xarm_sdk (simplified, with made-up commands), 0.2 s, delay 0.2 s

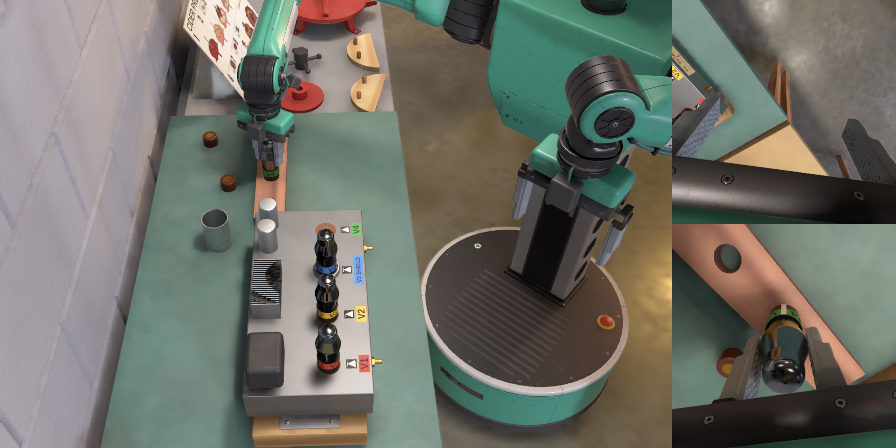R 484 -456 82, 0 0 -100, -23 97 0, 38. L 590 219 422, 0 0 -100, 0 100 0, 110. Base. Camera 1235 416 1094, -51 -46 -73, -67 74 -1
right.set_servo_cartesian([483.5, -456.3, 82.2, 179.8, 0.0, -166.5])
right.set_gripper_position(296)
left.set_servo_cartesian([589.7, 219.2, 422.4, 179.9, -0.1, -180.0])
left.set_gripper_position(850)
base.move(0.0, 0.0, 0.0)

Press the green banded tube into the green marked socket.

right.set_servo_cartesian([484.4, -454.7, 107.2, 179.6, -0.1, -167.5])
right.set_gripper_position(219)
left.set_servo_cartesian([589.9, 219.2, 422.3, 180.0, -0.1, -180.0])
